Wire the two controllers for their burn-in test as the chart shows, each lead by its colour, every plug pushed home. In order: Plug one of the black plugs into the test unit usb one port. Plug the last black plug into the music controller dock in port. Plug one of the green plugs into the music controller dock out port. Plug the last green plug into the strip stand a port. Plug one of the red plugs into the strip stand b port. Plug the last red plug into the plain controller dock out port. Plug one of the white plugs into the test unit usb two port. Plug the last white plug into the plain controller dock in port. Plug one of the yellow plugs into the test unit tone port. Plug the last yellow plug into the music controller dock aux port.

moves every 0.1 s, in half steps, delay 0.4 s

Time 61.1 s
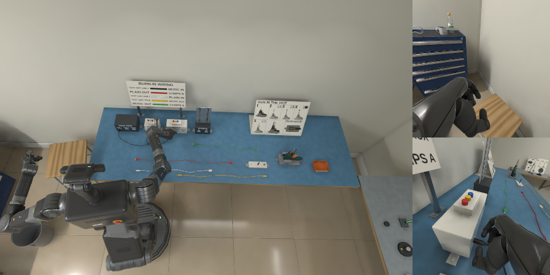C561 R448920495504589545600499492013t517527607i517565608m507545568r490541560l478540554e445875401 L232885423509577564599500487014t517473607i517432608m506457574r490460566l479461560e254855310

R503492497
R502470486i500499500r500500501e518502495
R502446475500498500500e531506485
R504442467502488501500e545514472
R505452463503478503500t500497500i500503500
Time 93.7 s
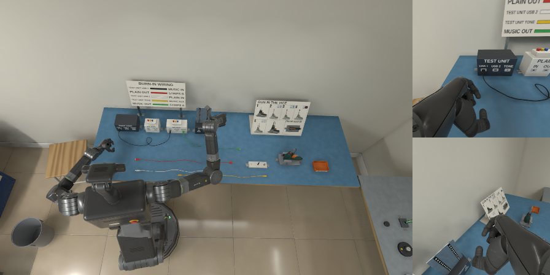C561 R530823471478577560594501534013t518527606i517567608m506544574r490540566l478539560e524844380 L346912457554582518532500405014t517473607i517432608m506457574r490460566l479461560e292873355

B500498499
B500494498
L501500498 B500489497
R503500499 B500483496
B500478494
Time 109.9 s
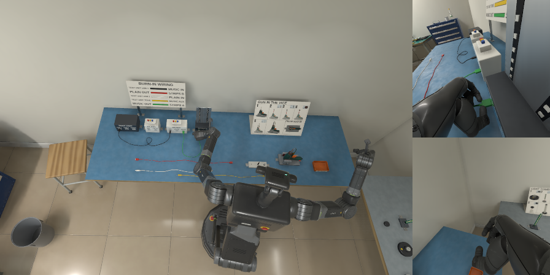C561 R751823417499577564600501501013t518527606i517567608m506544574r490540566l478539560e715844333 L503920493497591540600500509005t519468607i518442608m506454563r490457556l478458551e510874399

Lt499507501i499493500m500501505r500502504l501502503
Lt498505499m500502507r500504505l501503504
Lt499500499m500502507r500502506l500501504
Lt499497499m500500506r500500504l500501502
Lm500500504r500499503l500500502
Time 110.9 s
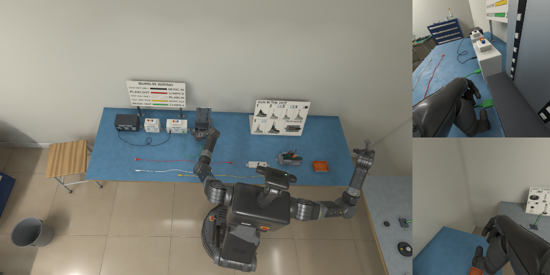C561 R751823417499577564600501501013t518527606i517567608m506544574r490540566l478539560e715844333 L502920493496592540600500509015t517474607i517432608m506456572r490460563l478460556e510874399

L495438456515500500500
L496438446528500501500l500500501
L497446442531500503500
L497452448530500502500
L497472468519500502500
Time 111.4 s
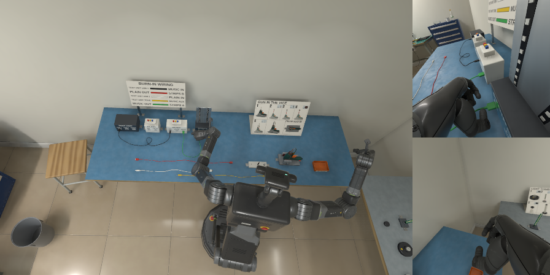C561 R751823418499577564600501501013t518527606i517567608m506544574r490540566l478539560e715844333 L503915491497591541600500509014t517473607i517432608m506457574r490460566l479461559e507875398

L499490488
hold
hold
hold
L496498498
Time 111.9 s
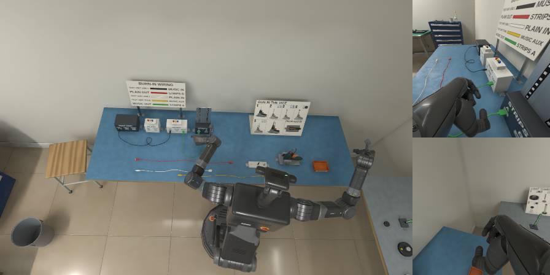C561 R751823417499577564600501501013t518527606i517567608m506544574r490540566l478539560e715844333 L502901479495579561600500508014t517473607i517432608m506457574r490460566l479461560e496881384

L509500489
L535506470
L553510458501506498500
L552510455503518499500e491514466
L543508462503530499500e469506460
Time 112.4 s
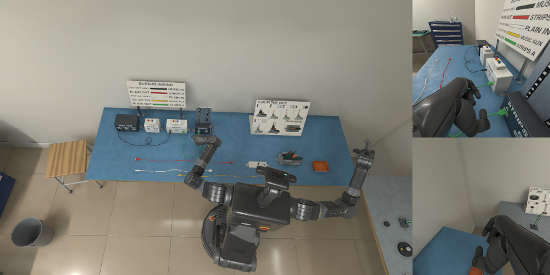C561 R751823417499577564600501501013t518527606i517567608m506544574r490540566l478539560e715844333 L502901479495579561600500508014t517473607i517432608m506457574r490460566l479461560e496881383

L535506465503536499500e461500459
L532506468503538499500e459496458
L531506470503540499500e457490459
L532506472504540500500e455488463
L532506472504538500500e456484465
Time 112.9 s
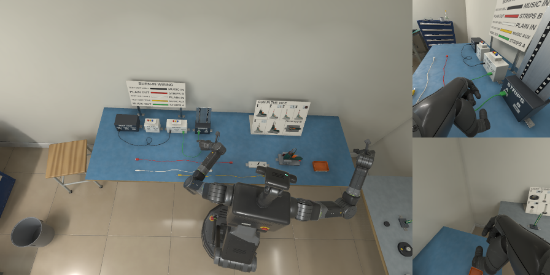C561 R751823417499577564600501501013t518527606i517567608m506544574r490540566l478539560e715844333 L515904469505578562600499493014t517473607i517432608m506457574r490460566l479461560e495884377

L533508471503538499500
L532506472503540499500
L532508472503540499500
L532508472503540499500
L532508472503538499500
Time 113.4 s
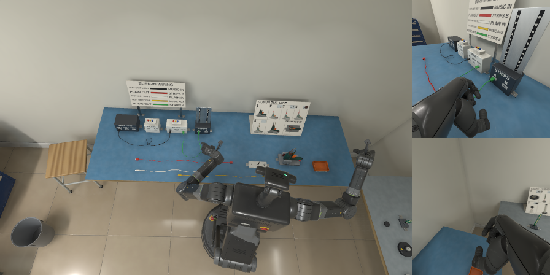C561 R751823417499577564600501501013t518527606i517567608m506544574r490540566l478539560e715844333 L525905461526576559592500460014t517473607i517432608m506457574r490460566l479461560e484882366

L534508473500540500500e461466494
L533508475498540504500e463464504
L532508477498538505500
L534508478498538504500
L535510476498540504500
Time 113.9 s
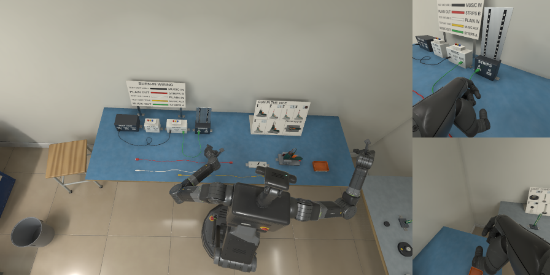C561 R751823417499577564600501501013t518527606i517567608m506544574r490540566l478539560e715844333 L535908453545575548572501430014t517473607i517432608m506457574r490460566l479461560e474876360

L533512475498540505500
L533512475496538505500
L534514478497538503500
L534516478497540503500
L532516477498540505500
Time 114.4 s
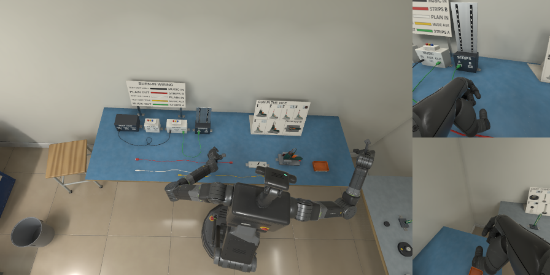C561 R751823417499577564600501501013t518527606i517567608m506544574r490540566l478539560e715844333 L543910447555578531546502411014t517473607i517432608m506457574r490460566l479461560e467868361

L534516478498538505500
L528514482498530504500
L513506490497516501500
hold
hold
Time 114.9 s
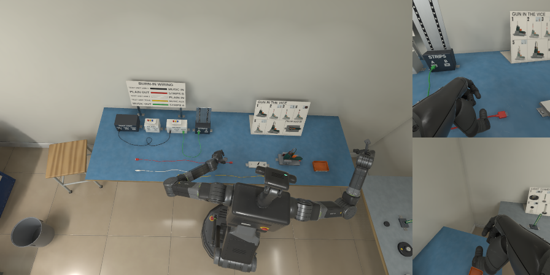C561 R751823417499577564600501501013t518527606i517567608m506544574r490540566l478539560e715844333 L554915439558581506509501400014t517473607i517432608m506457574r490460566l479461560e464862367

hold
hold
hold
L501500503
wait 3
L517516501501502512500e520518515
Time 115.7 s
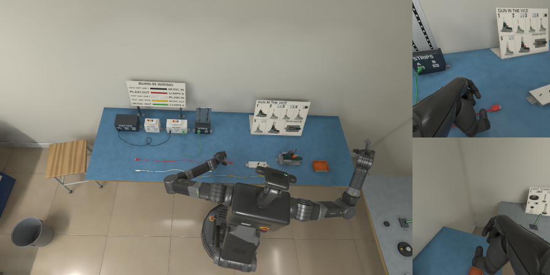C561 R751823417499577564600501501013t518527606i517567608m506544574r490540566l478539560e715844333 L556916437557582499499500400014t517473607i517432608m506457574r490460566l479461560e464860370

L537534501503502523500e543540526
L543542501501502527500e554550526
L535542500500502524500
L518538499
L505530498500500504500
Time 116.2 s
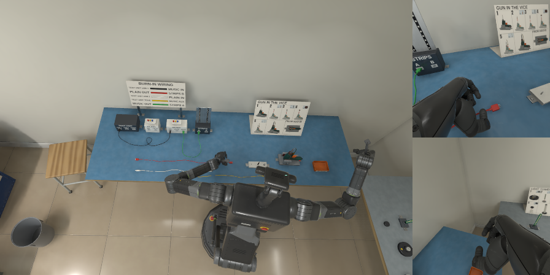C561 R750823417499577564600501501013t518527606i517567608m506544574r490540566l478539560e715844333 L559919437553585499498500400014t517473607i517432608m506457574r490460566l479461560e465862371

L498516499
L498504499
hold
hold
L499502502
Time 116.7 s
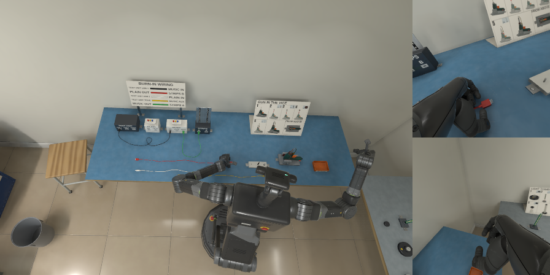C561 R751823417499577564600501501013t518527606i517567608m506544574r490540566l478539560e715844333 L564928437541591499497500400014t517473607i517432608m506457574r490460566l479461560e475871375

L497506503499500502500t500497500i500503500
Lt500495500i500506500
L497504501
Li501506500
Li501506500
hold
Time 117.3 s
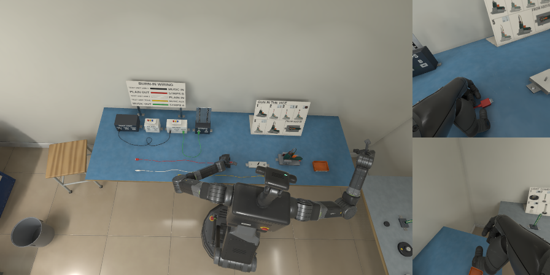C561 R751823417499577564600501501013t518527606i517567608m506544574r490540566l478539560e715844333 L564929437540591499497500400012t517472607i517434608m506457574r490460566l479461560e476872375

Lt500502499i500501499
Lt500499499i500502498m500500499r500500498l500500499
Lt500498499m500500497r500500497l500500497
Lt500497499i500503499l501500497
Lt500497499m500500497r500500497
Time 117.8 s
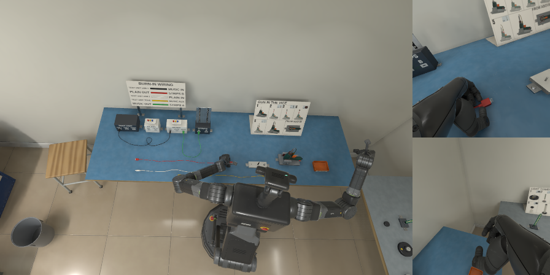C561 R751823417499577564600501501013t518527606i517567608m506544574r490540566l478539560e715844333 L564929437540592499497500400006t518469607i518441609m506457574r490460566l479461560e476872375

Li501504499m500500497r500500497l501499498
Lm500500497l500500498
L497498501500498500500t500497498i501505498m500500497r500500497l500500498
L496476500501490498500t499494497i501508496m500500497r500499498l500500498
L492454503499482497500t499493497i501509496m500500497r500499497l500499498
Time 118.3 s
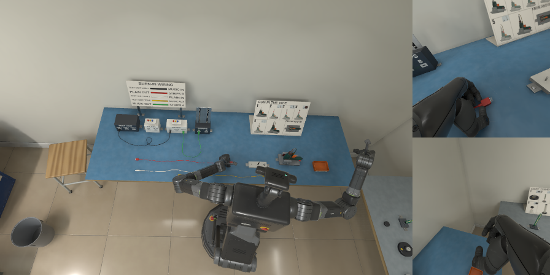C561 R751823417499577564600501501013t518527606i517567608m506544574r490540566l478539560e715844333 L564929437540592499497500400004t518468606i518441607m507457570r490460563l479461557e476872375

L480448511500474496500t499497498i501506497m500500497l500499498
L469456517502466496500m500499498r500499498l500499498
L458470521502462496500m500499498r500499498e496500489
L454478526502462496500l500499499
L450486528502462496500i501505498m500499499r500499499
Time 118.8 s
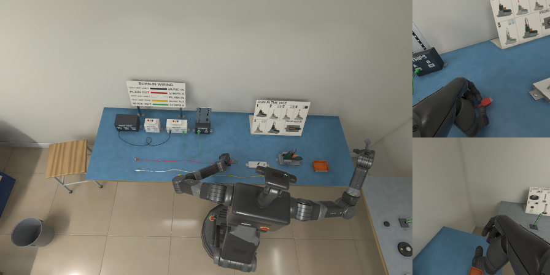C561 R751823417499577564600501501013t518527606i517567608m506544574r490540566l478539560e715844333 L564925438541591502504500400004t518467606i518441608m507456566r490459559l479460554e476872374

L450490528502462496500
L452494529502462496500
L451496531502462496500
L450496530502462496500
L450496528502462496500e510508502
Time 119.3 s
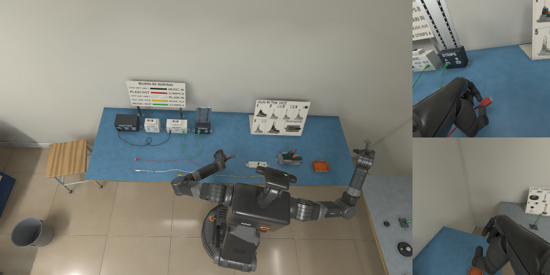C561 R751823417499577564600501501013t518527606i517567608m506544574r490540566l478539560e714844333 L552917445541589518539501408004t517467606i518441608m507455563r490458556l478458551e475872371

L452498529499462497500e514510508
L451496531498462499500e519512513
L453496532497462501500e524512515
L453496532497460503500e528512521
L454498535497462503500
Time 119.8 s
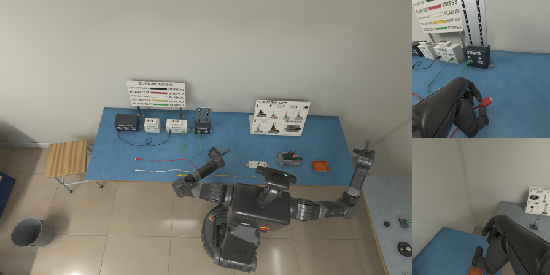C561 R751823417499577564600501501013t518527606i517567608m506544574r490540566l478539560e714844333 L540916453535588532568500426004t517467606i518441608m507455563r490458556l478458551e477875370

L456498535497462503500
L457500538496462500500
L461502540496462500500
L467508545497462503500
L475514546497462503500t501497498i501506497
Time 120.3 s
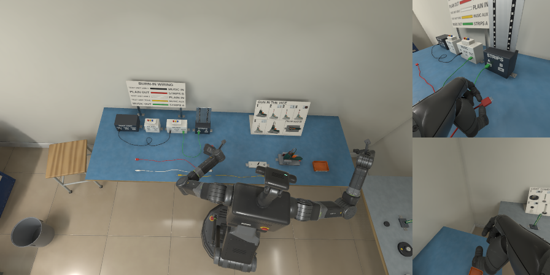C561 R751823417499577564600501501013t518527606i517567608m506544574r490540566l478539560e715844333 L527915462522589540589499454004t517467606i518441608m507455563r490458556l478458551e483878374

L487518549497462503500
L497518551496462500500
L502516551497472501500t500495497i501508496
L502510545499484502500t500494496i502509495e543480545
L500504526t500493496
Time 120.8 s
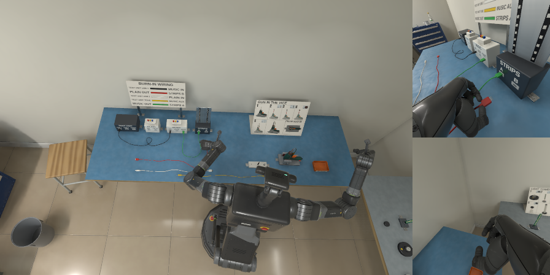C561 R751823417499577564600501501013t518527606i517567608m506544574r490540566l478539560e715844333 L518918473506591542599499487004t518467606i518441608m507455563r490458556l478458551e495880383

L496498509500498500500t500492496i502511494r499499499
Lt501493496i502509494
Lt500497498i501506497l500500499
Lt500498498i501505497
hold
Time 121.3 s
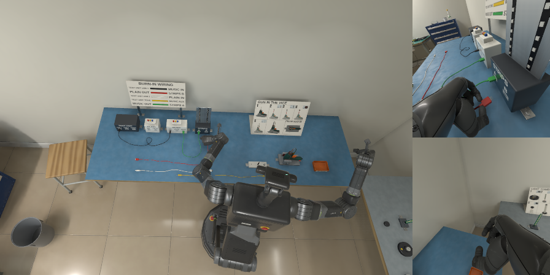C561 R751823418499577564600501501013t518527606i517567608m506544574r490540566l478539560e715844333 L518921484498591540600500504004t518467606i518441608m507455563r490457556l478458551e508877395

L499498508498506499500
L499494528492520499500
L499492537489522500500
L499494532494514499500t500497498
L499496522498506499500t500498498
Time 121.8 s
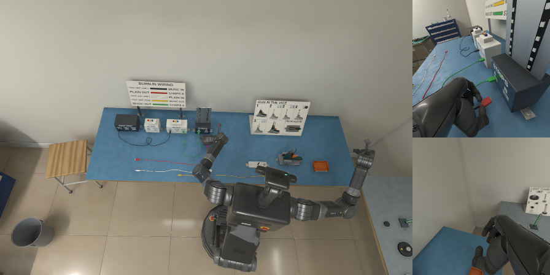C561 R751823417499577564600501501013t518527606i517567608m506544574r490540566l478539560e715844333 L518921484498592540600500504004t518467607i518441608m507455563r490457556l478458550e508877395

L499496513
L499498508
L499498506l501500501
Lt500497498i501506497
Lt501496498i501507497
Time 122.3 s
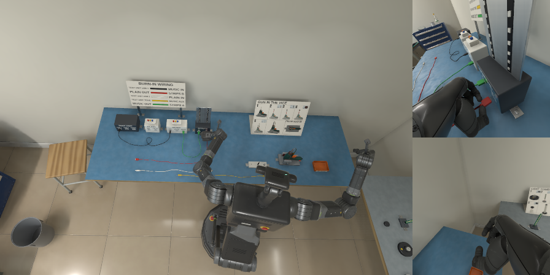C561 R751823417499577564600501501013t518527606i517567608m506544574r490540566l478539560e715844333 L519920491503594535600499492004t518467607i518441608m507455563r490457556l478458550e509874400

Lt501495497i501508496
L498500504t502494496i502509495
Lt502493496i502510495
L500498500t502492496i502511494
L500498496
